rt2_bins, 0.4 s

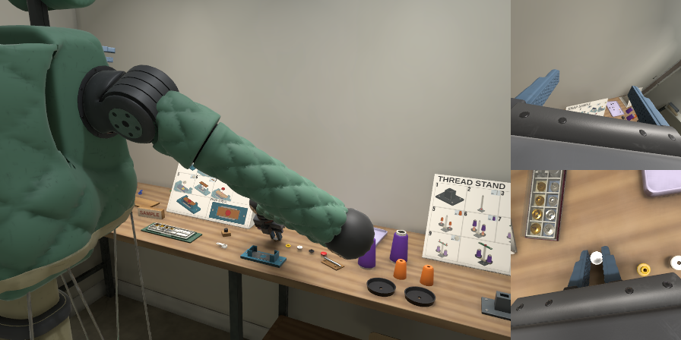R 710 -301 20, 53 -5 -84, -10 -100 0, 19. L 759 457 679, 71 -69 -13, -63 -71 33, 110. Base. Camera -615 -808 711, 87 39 -29, 41 -91 -1

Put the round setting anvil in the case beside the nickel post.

0 128 128 139 127 127 128 255 128 128 128 128 128 128 0 128 128 128
